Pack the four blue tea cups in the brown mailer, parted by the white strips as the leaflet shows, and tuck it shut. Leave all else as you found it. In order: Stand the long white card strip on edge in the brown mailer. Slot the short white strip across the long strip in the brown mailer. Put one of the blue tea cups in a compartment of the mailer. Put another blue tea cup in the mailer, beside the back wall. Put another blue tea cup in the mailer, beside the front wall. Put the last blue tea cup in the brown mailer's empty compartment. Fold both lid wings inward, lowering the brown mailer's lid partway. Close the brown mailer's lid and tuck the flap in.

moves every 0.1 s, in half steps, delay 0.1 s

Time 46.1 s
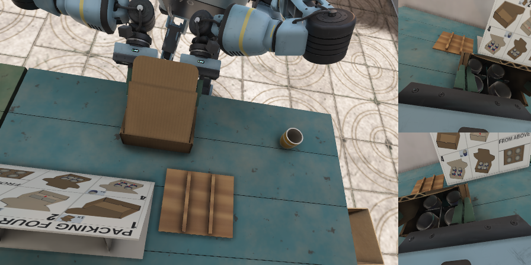C564 R474641338492545411400500509002e403615401 L518642335492546411400499508002e585585353

L499502498499500498500
hold
R498500501500500500500
R499492514e498490501
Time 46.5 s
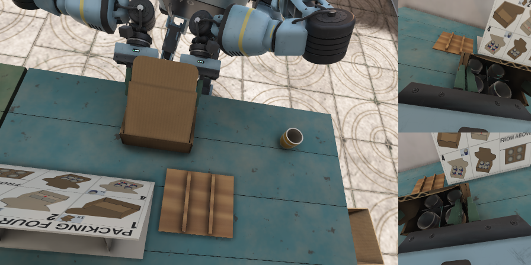C564 R475642338493546411400500508014e403615401 L518642335492545411400499508002e585585353

R502486527e494484502
R501482536503500500500
R500480540510500499530
R494478545528498499500
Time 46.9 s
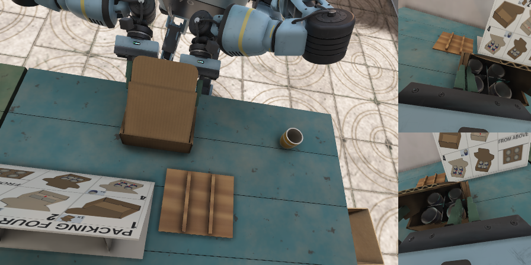C564 R475639344493546412400500508014e402613401 L518642335492545411400500508002e585585353

R488474547547496500500
R478464545555494500500
R468452540560494499500
R461430525560494499500
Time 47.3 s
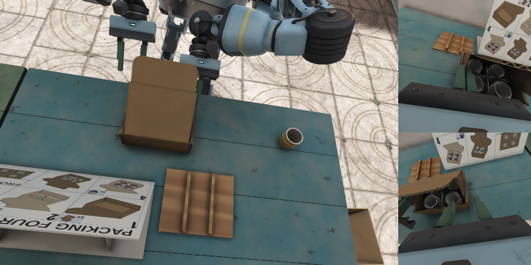C564 R472633354495570429400499505044e399605405 L518642335493545411400500508002e585585353

R461412510557494499500
R481412493543498498500e523440493
R509428474527500498500e538430486
R549454461513504500500e559440468
